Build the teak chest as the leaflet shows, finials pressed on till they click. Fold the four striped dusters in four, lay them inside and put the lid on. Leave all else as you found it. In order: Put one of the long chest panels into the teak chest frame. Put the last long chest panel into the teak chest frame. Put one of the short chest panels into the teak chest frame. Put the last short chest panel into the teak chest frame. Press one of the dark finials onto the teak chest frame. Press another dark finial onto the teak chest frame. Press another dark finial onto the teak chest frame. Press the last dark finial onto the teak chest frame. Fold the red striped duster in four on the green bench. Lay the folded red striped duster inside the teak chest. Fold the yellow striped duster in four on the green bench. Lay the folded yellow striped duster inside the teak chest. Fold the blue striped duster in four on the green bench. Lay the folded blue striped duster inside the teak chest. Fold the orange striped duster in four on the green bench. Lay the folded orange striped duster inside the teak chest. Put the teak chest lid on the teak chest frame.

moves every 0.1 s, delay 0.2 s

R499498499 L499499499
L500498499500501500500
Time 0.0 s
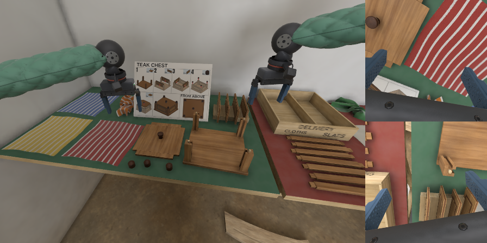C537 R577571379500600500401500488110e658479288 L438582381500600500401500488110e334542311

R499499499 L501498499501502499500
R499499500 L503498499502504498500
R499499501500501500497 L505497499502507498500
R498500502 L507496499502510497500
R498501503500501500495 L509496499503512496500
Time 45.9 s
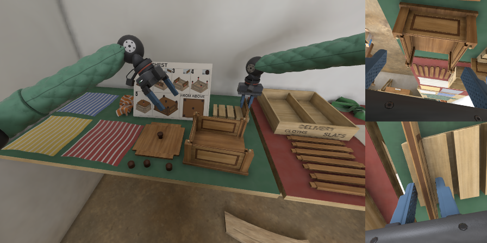C537 R582607428500600499402500518028e645505327 L485568375558578476537500593110e352568327

hold
hold
R500499499500500500472
hold
R499498499
hold
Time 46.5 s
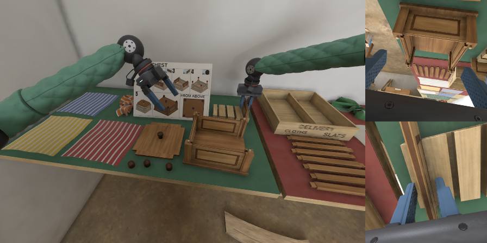C537 R582608428500600499402500518024e645506327 L485568375558578476537500593110e352568327

hold
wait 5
R499497498
hold
hold
hold
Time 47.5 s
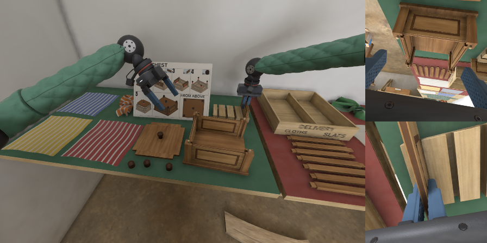C537 R582608428500600499402500518007e645506327 L485567375558578476537500593110e352568327

R499494499
R499489499
R499482499
R499475498
R499467498
R499461499
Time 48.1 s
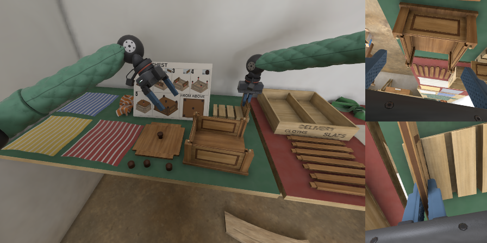C537 R582601428500600500402500518007e645503326 L485568375558578476537500593110e352568327

R500457499
R499458498
R497459494
R495467487
R491479473500501500500e506497492
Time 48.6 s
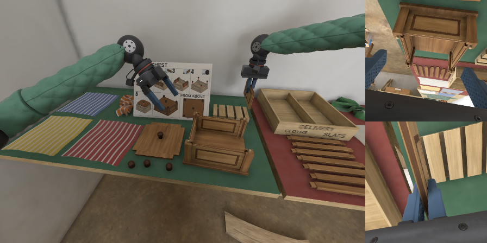C537 R581580427500600500402500518007e645495321 L485568375558578476537500593110e352568327

R487491460
R485497454500501500500
R484497453
R483498452
R483498452500501500500
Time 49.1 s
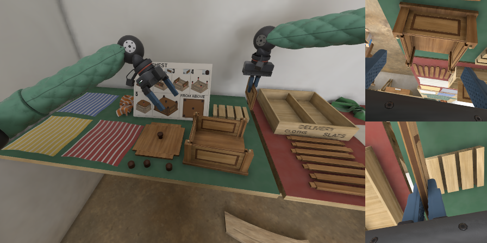C537 R575575408500600500402500519007e653493310 L485568375558578476537500593110e352568327

R483498453e508502490
R483498453499501500500e508503491
R484499453
R484499453500501500500
R484498455
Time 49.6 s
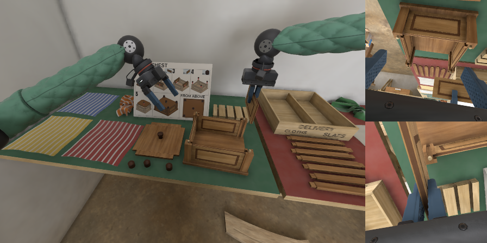C537 R566575383500600501402500520007e659493301 L485568375558578476537500593110e352568327

R485498458
R487498466499501500500e503501498
R490499473
R493504481
R496507489
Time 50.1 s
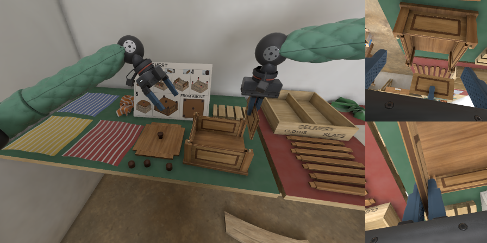C537 R559575363501600501402500522007e663493295 L485568376558578476537500593110e352568328

R498508495
R499507498
R499503499
hold
R499498499
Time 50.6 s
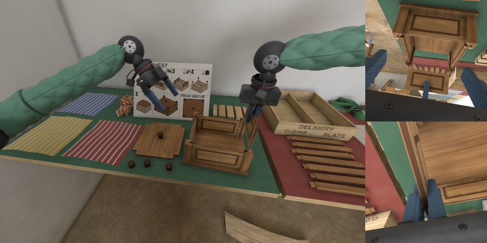C537 R558580360500600500402500522007e663493296 L485568376558578476537500593110e352568327

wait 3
R500499499
R500501499
R500502499
R500503499
R499503498
R499502498
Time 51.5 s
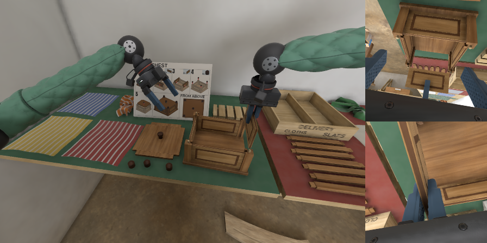C537 R558581361500600500402500522007e663494296 L485568376558578476537500593110e352568328

hold
hold
hold
R499500499
R499502499
R499503499
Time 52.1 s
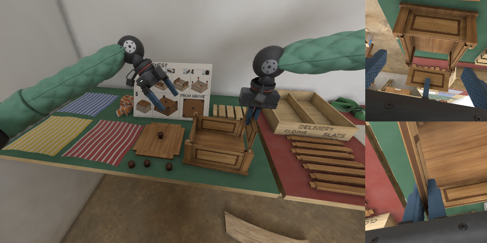C537 R558582360500600500402500522007e663494297 L485568376558578476537500593110e352568328

R500503499
hold
hold
hold
R499502498
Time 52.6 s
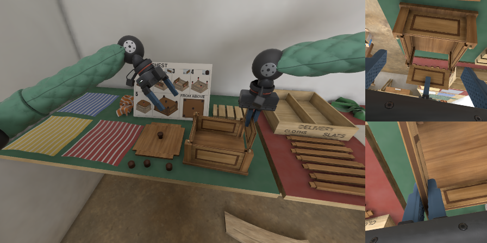C537 R559584360500600500402500522007e663495297 L485568376558578476537500593110e352568327

R499507499
R499512499
R499517499
R499520499e497509513
R499520499
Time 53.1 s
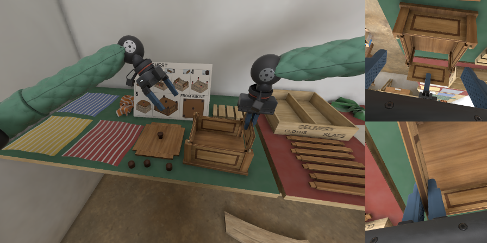C537 R558590360500600500402500522007e662496299 L485568376558578476537500593110e352568328

R499521499500500501500
R499520499
R500518499500500500500
R500513499
R499509499
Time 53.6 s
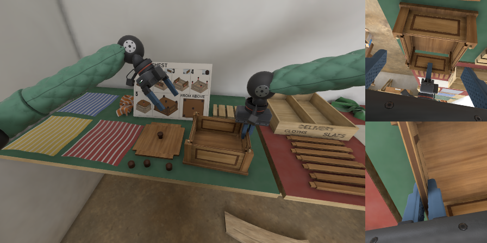C537 R558602360500600500402500522007e661499304 L485568375558578476537500593110e352568327

R499506499
R499504499
R500503499
R500502499
hold
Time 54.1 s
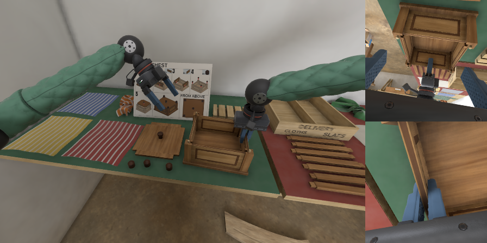C537 R558606361500600500402500522007e660500305 L485568375558578476537500593110e352568327

R499499499
hold
R499499499500500500527
hold
hold
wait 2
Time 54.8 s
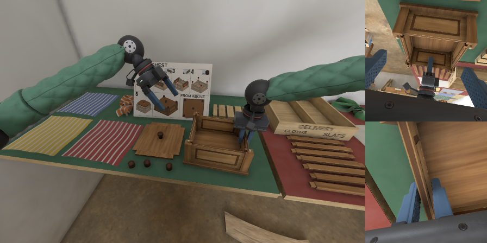C537 R558607361500600499402500522034e660500306 L485568376558578476537500593110e352568328

hold
R499497498 L497500497501499501500
R499496499 L495502496501498502494
R500494499 L491504493500496503500
R500492499 L488507491500495505488e489495492
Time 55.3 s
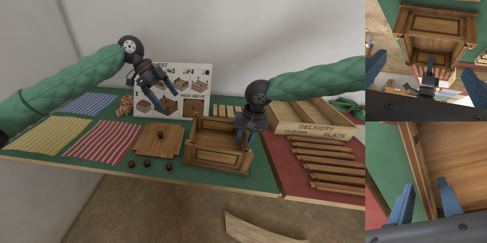C537 R558606360500600499402500522034e660500305 L485568375558579477536500593110e351568327

R499490498 L484510488501493507500
R499488498 L482511485501491508492
R499486499 L478514483501489510500
R499484500e499499501 L476515482501488511492
R500482499 L475516481501488512500
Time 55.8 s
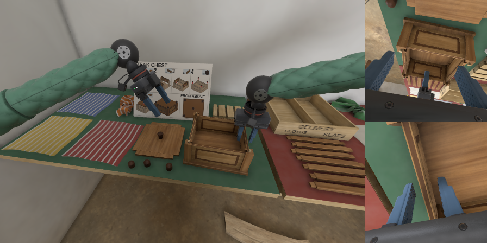C537 R558602360500600499402500522034e661499303 L477574369550585485523503597090e342564320

R500481499 L475517481501488512492
R500479499 L475516481501488511500
R501477500500500500503 L475516480501488511492
R501476500 L474515480501488512500
R501477500500500500505 L475515481501488512494e491491489
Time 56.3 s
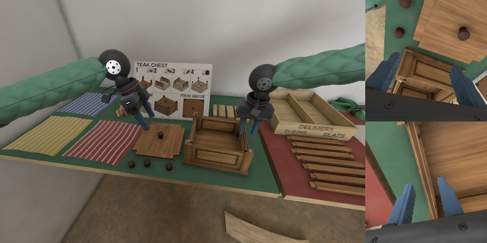C537 R559593361500600500402500522034e662497301 L466582361535594496502504600074e335560312

R502479500 L478515483501489510500
R502480501e498497500 L482515484500491509495
R501482501500500499500e499498501 L486516486499492508500
R501484501500500499504e497496502 L489518489499493507495
R501486500 L490520489498493506500
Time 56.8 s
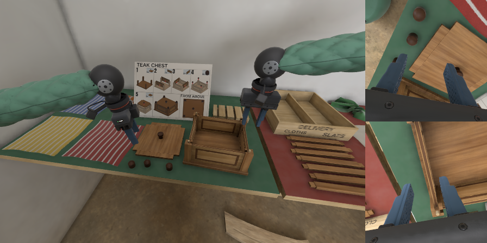C537 R560581362499600500402500522039e664495296 L453592351514599503479500598055e328557305

R501487499 L491521489498493505496
R500489499 L493521489499493505500
R500491499 L493519490499494505500
R500493499 L494514492499495504500
R500495499 L496509495499497502500
